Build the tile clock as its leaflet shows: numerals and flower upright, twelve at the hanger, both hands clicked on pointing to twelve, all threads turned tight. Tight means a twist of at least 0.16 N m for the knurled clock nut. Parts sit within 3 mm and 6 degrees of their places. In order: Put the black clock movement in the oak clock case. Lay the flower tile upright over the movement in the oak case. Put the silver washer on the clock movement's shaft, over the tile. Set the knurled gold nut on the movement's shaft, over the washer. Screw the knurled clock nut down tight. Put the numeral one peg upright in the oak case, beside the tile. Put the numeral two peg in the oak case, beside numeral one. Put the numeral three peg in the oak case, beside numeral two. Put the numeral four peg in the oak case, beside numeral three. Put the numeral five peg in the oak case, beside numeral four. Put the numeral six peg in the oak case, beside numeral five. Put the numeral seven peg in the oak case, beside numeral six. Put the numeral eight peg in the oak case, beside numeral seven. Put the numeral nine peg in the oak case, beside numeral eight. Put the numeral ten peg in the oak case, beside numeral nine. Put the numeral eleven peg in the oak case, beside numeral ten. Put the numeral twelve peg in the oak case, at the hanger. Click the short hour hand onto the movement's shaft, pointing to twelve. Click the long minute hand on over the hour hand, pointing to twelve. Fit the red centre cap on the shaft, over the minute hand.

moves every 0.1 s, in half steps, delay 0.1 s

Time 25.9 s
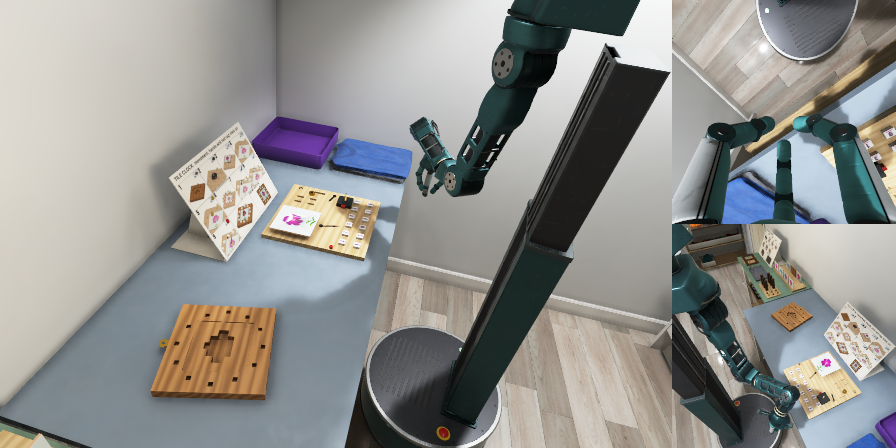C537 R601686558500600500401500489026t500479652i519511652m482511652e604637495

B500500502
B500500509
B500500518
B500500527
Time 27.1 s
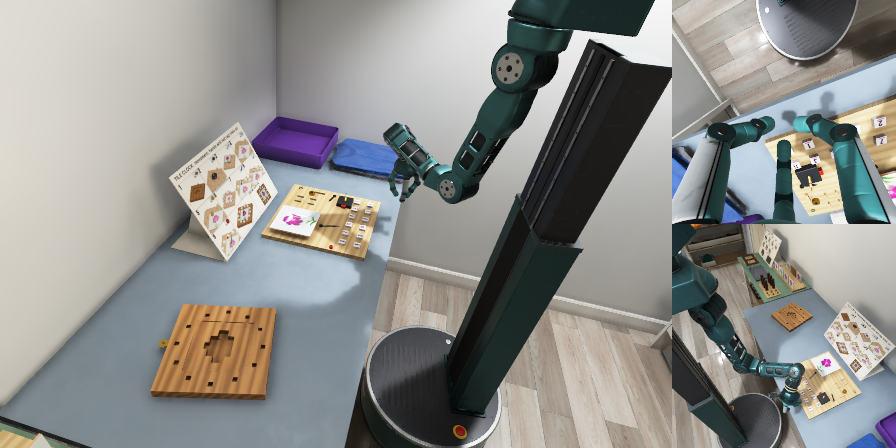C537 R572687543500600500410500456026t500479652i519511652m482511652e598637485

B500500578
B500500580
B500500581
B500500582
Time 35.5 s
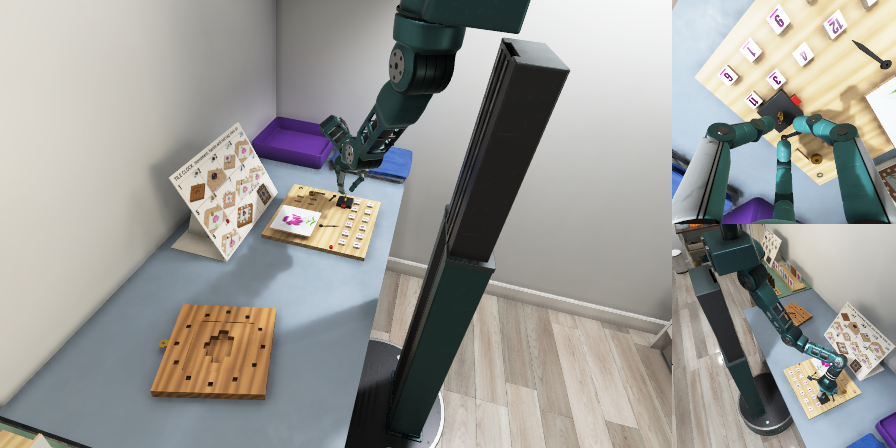C537 R527693562500600500400500492026t500479652i519511652m482511652e532625499

hold
hold
hold
R504518501t500504500i496498500m504498500
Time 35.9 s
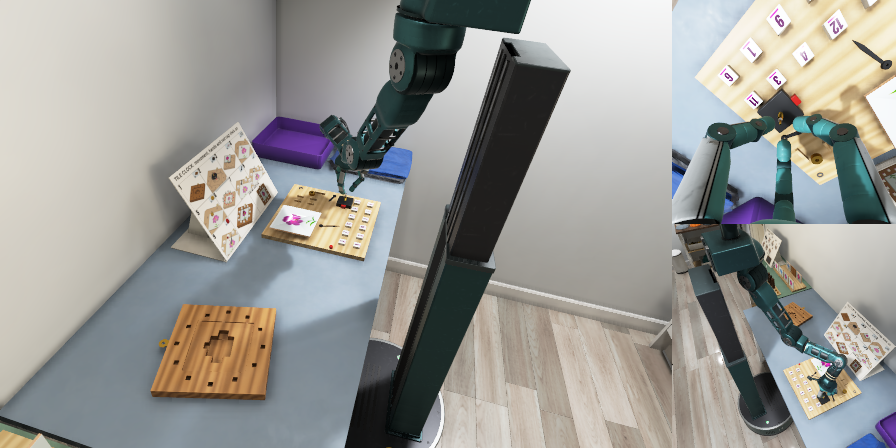C537 R528693562500600500400500492026t500479652i519511652m482511652e532625499

R509534505
R506534503t500504500i496498500m504498500
R502528502t500504500i496498500m504498500
R502528500t500504500i496498500m504498500
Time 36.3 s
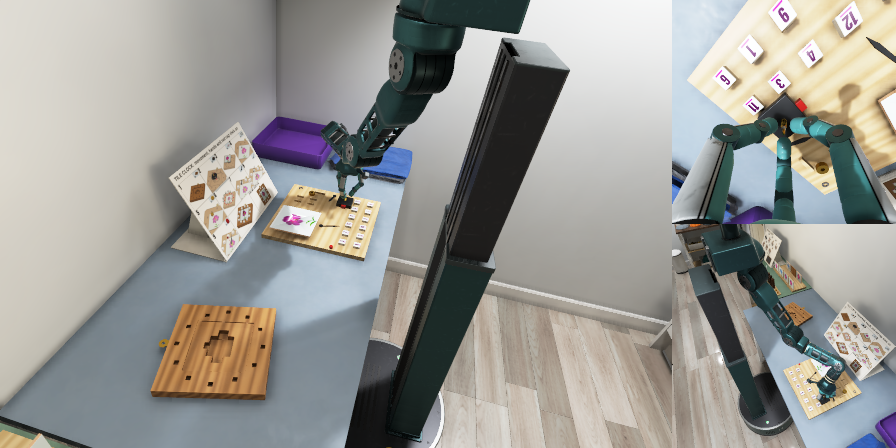C537 R529700562500600500400500492016t500484652i514508652m486508652e532624501

R500526500t500504500i496498500m504498500
R500514500t500504500i496498500m504498500
Rt500504500i496498500m504498500
Rt500504500i496498500m504498500
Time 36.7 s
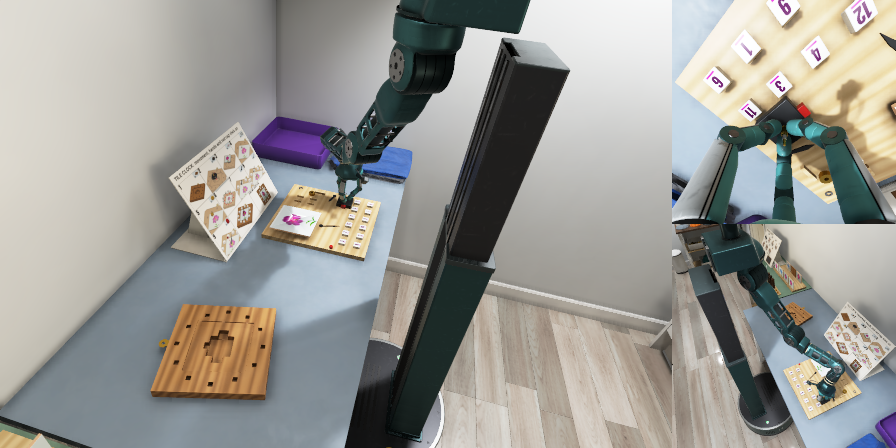C537 R529703562500600500400500492006t500489652i510506653m490506653e532623503

Rt500505500i498499500m505497500
Rt500504497i494496496m506496496
Rt500511493i484491489m516491489
Rt500518488i475486481m524486481
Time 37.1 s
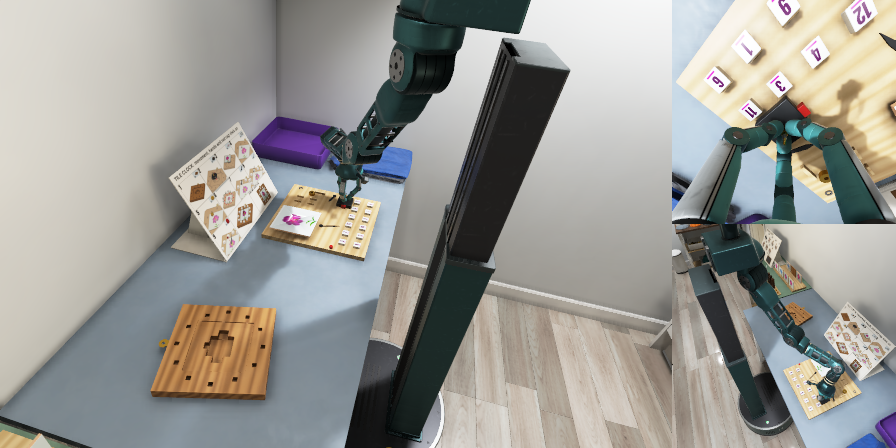C537 R529703562500600500400500492003t500490652i509505652m492505652e532623502

Rt500520488i475485481m525486481
Rt500519488m524486481
hold
R500496500
R498470500
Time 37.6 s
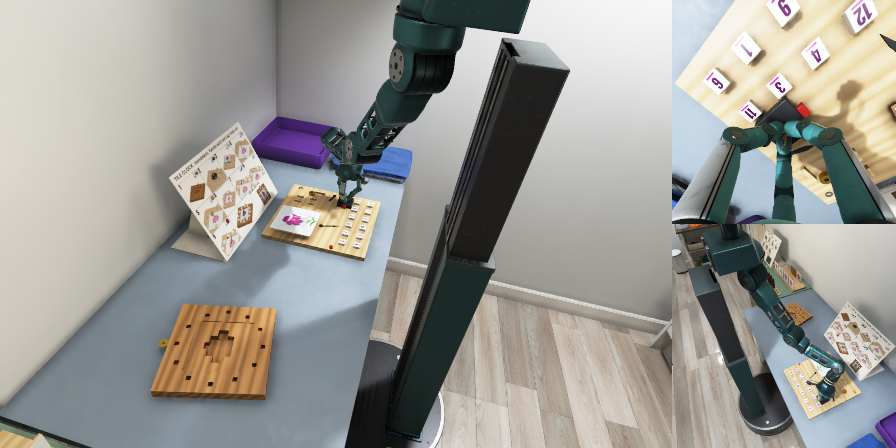C537 R529703562500600500400500492001t500491651i508505652m492504652e532623502

R498440498502500500500
R495410489506502499500
R491392475508504501500
R483404460519504508500
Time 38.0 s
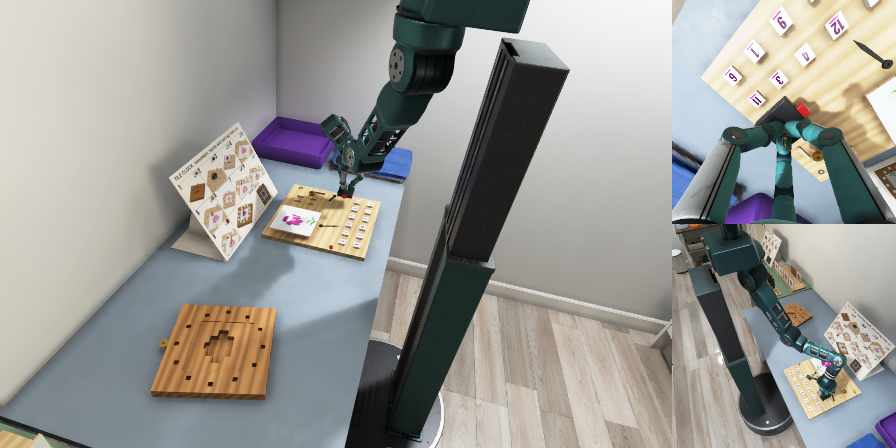C537 R528685560500600504400500493001t500491651i508505652m492504652e533628495

R477430446530502512500
R474444437534502514500
R463462416539510523500
R452484389541518537500
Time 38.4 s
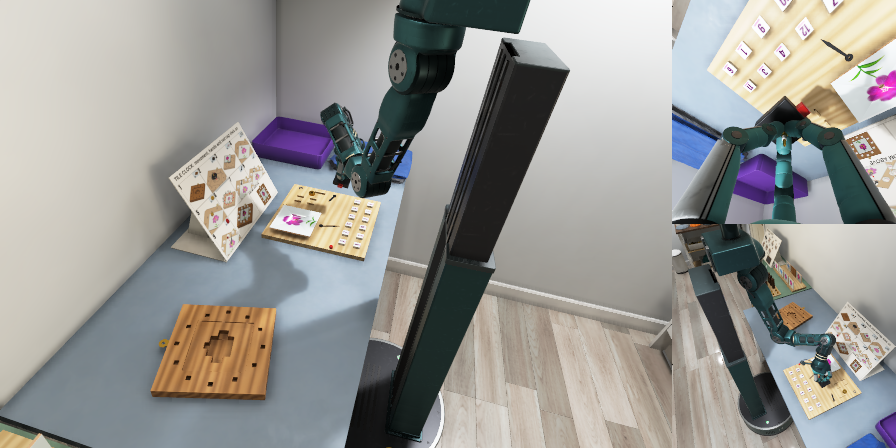C537 R521672547489595530401489496001t500491651i508505652m492504652e539637473

R446496374532524546500
R444498370520526550500
R444500372506524550500
R442502374492520551500
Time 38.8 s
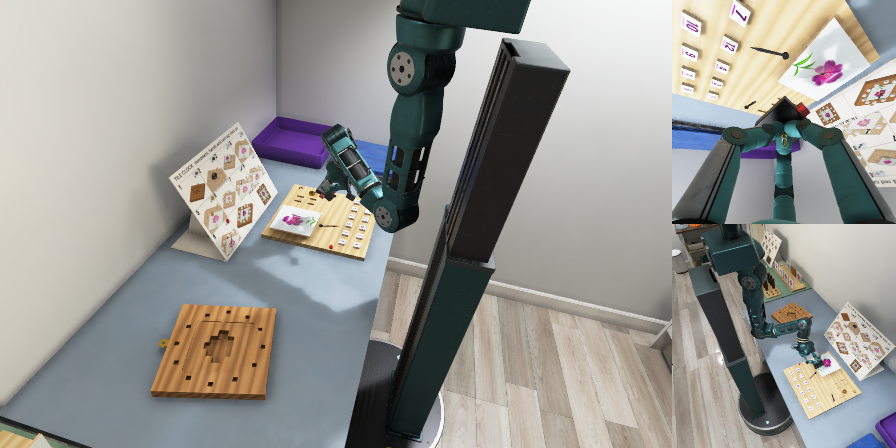C537 R508671519466580550411456509001t500491651i508505652m493504652e555638447

R443504378478516549500
R445502384469512544500
R464502422475508527500
R486502469489502511500
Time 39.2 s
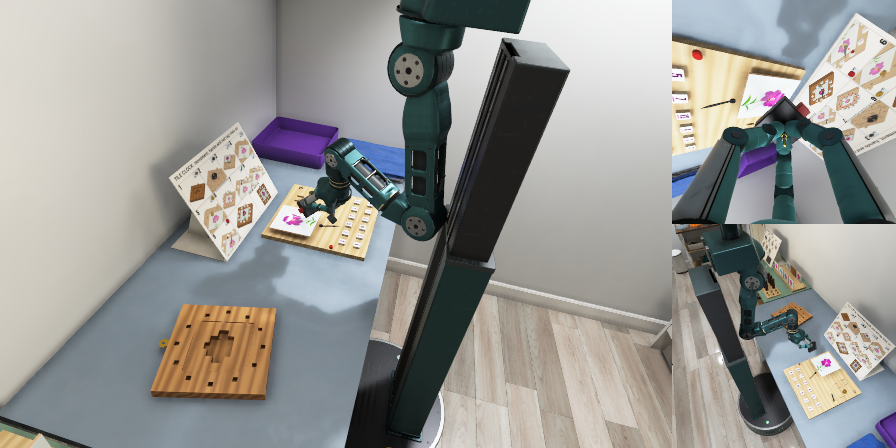C537 R497671497448574543429435527001t500491651i508505652m492504652e567636442

hold
R500500500
hold
hold
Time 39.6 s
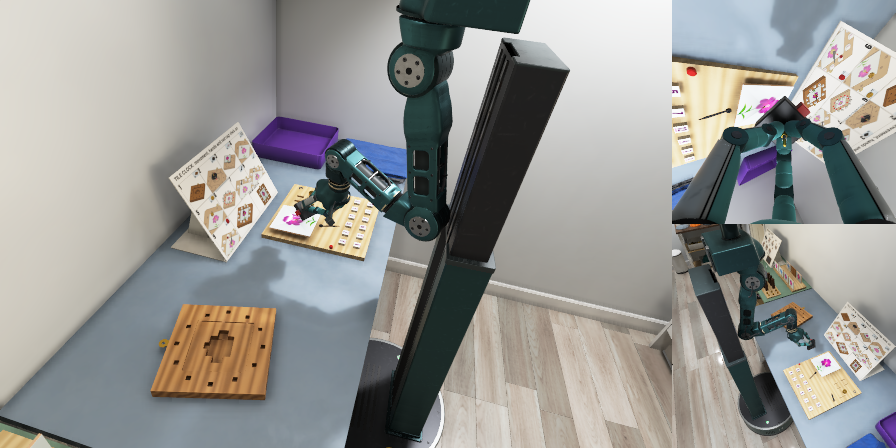C537 R497671496447574541430434527001t500491651i508505652m492504652e568636442

hold
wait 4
R489478491499498504500
R473458479498498512500
R444462455489500522500
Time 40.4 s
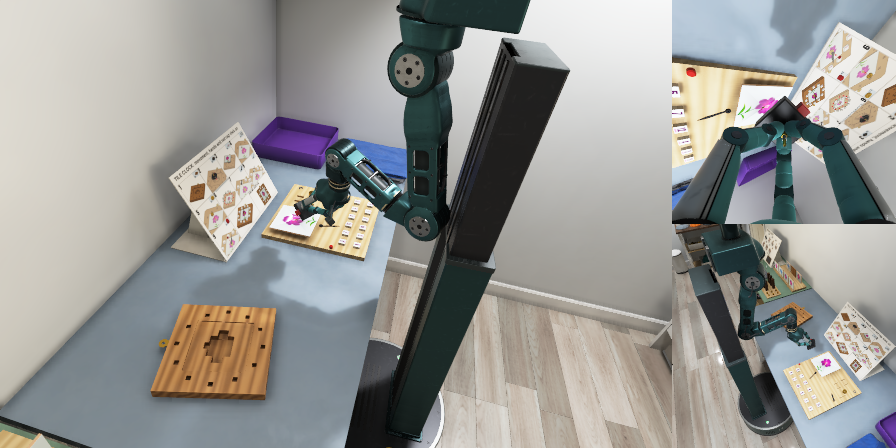C537 R495668495445573540431433527001t500491651i508505652m492504652e568636443

R417474430477504529500
R405486417462502531500
R404494411449500526500
R406498405447500515500
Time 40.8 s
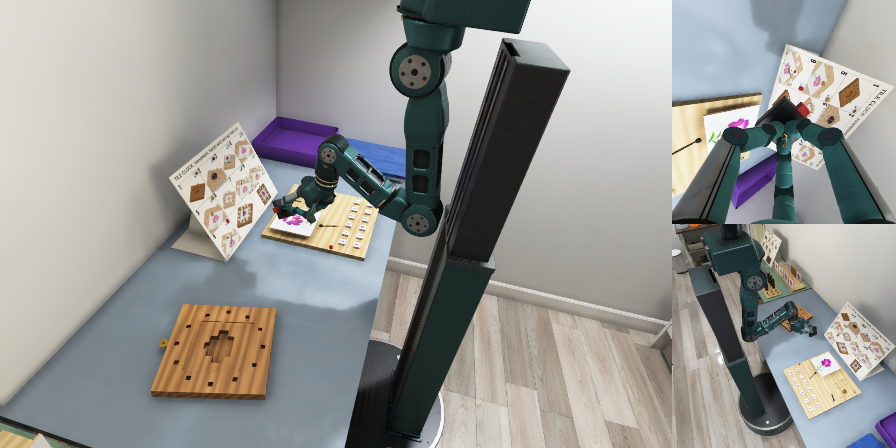C537 R477663479431567527446428543001t500491651i508505652m492504652e562638450

R407498401450502504500
R413498396451506494500
R420498391452508486500
R429498384457510475500
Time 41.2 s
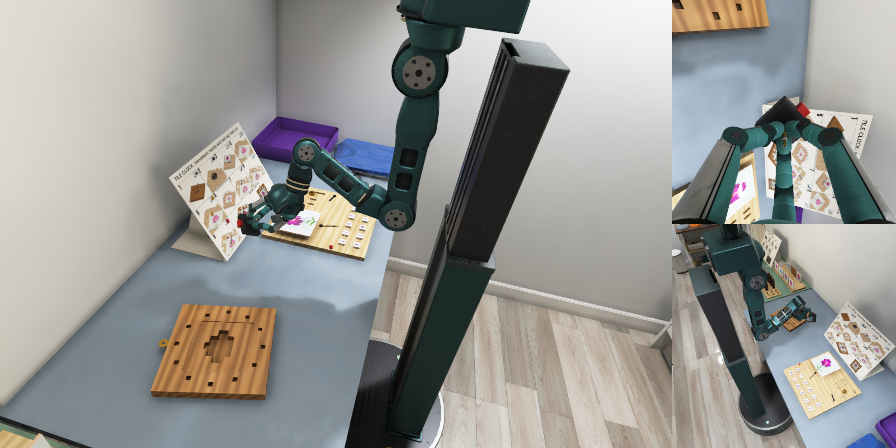C537 R458663456432573504449448569001t500491651i508505652m492504652e545639455

R437498379461512464500
R450498373468516456500
R466498369477518446500
R485500365485522443500
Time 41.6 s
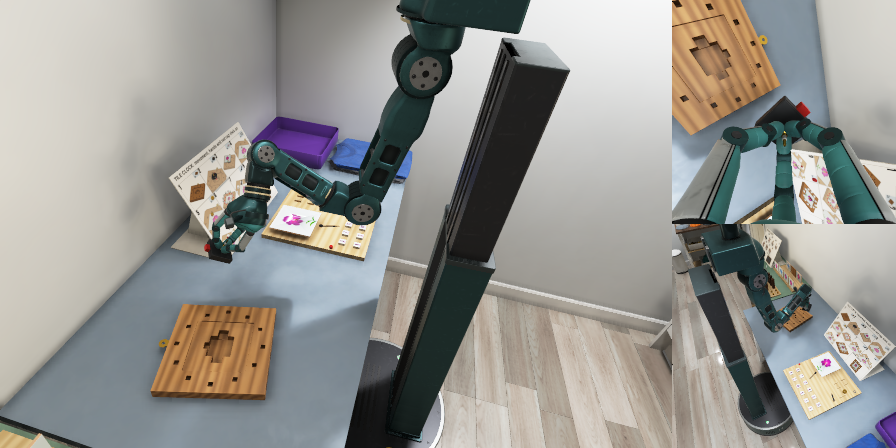C537 R446663429454589491449483584001t500491651i508505652m492504652e520634452

R504508369491526445500
R518534389498526454500
R524558416504520465500
R516560452504512481500
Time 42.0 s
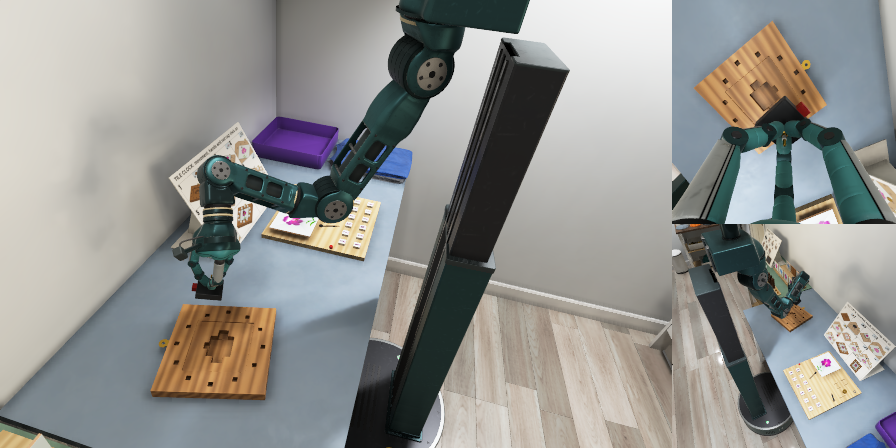C537 R448668403489599493463503593001t500491651i508505652m492504652e509628442

R506548483499506494500
R502528498
hold
hold
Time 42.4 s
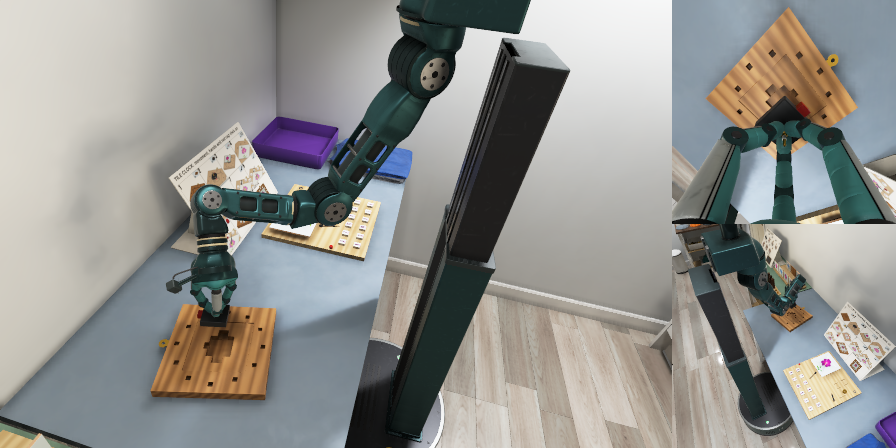C537 R450677399494600494467504594001t500491651i508505652m492504652e509628441

hold
hold
R500508500e500510500
R500524502e500524500
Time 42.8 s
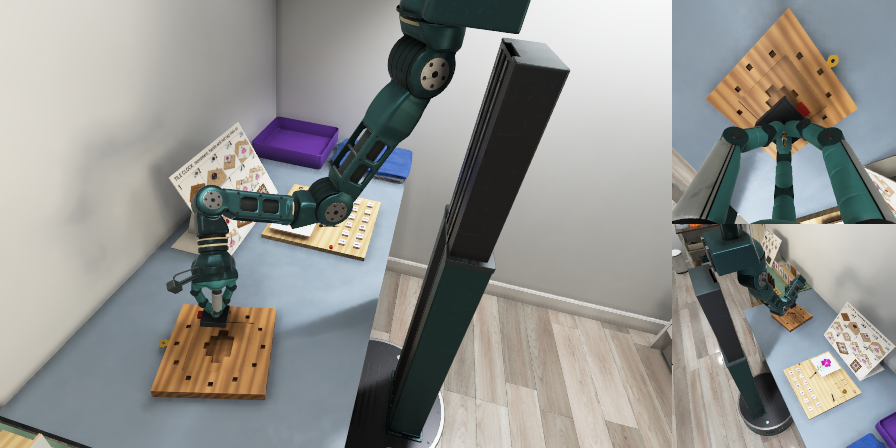C537 R450677399494600493466504594001t500491651i508505652m492504652e509629441

R500538502e502536500
R500548500e502540500
R500548500e502542500
R500544500e500542500
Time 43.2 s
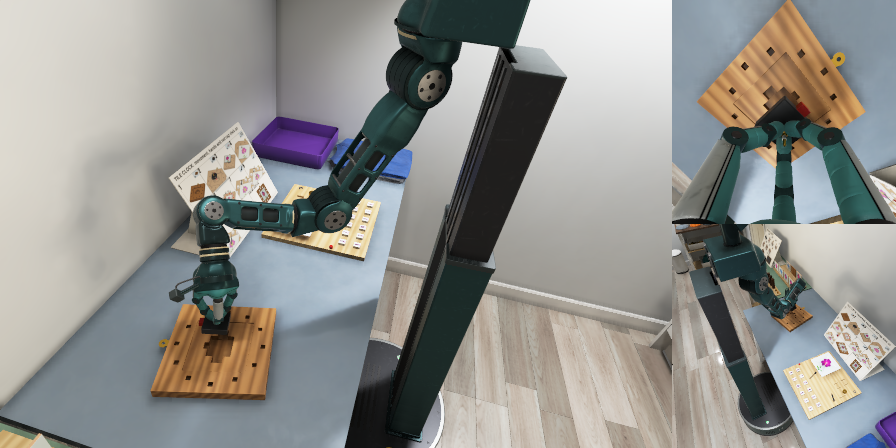C537 R450686399494600493467504594001t500491651i508505652m492504652e509637441

R500542500e500542500
R500540500e500542500
R500538500e500542500
R500532500e500542500
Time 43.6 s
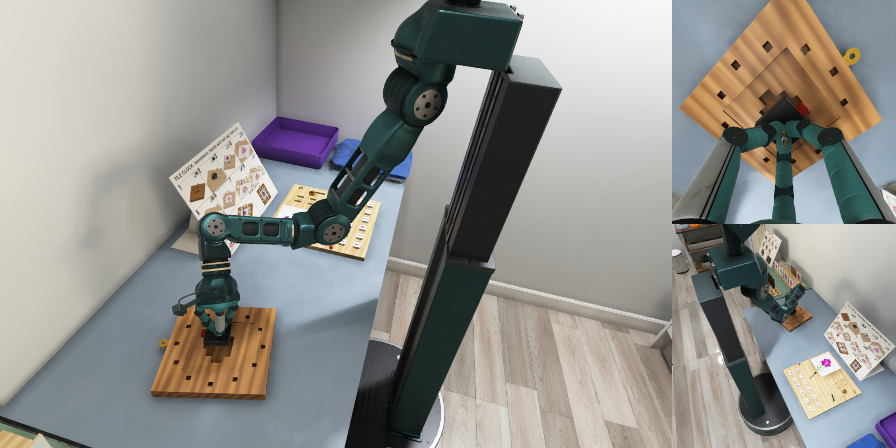C537 R450696399494600493467504594001t500491651i508505652m492504652e509647441

R500520500e500532500
hold
hold
Ri476485481
